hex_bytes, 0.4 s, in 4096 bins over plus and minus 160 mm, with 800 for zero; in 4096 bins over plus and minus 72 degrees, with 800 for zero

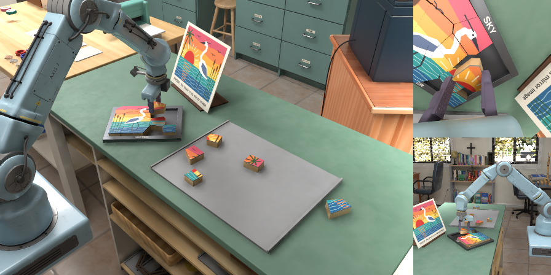R -175 680 1152, -5 99 15, 32 -13 94, 45. Base. Camera 754, 0 59 81, 100 1 0

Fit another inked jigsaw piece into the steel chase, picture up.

80180F80C8277F17FA7FD800800800
